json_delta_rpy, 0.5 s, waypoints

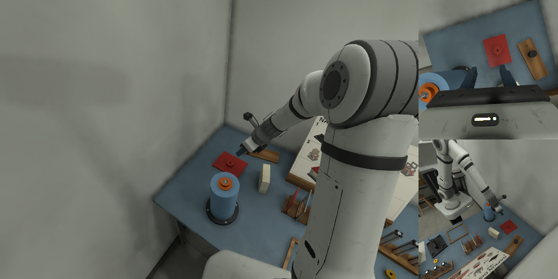R 544 191 241, 21 38 -90, 88 -48 0, 52. Base. Camera 1 174 829, 67 21 -71, 30 -95 0

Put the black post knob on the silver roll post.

{"arm": {"position": {"x": 156.6, "y": -60.6, "z": -105.0}, "rotation": {"roll": -17.9, "pitch": 9.3, "yaw": 18.1}}, "base": {"forward": 0.1, "left": 0.0, "turn_left": 0.0}}
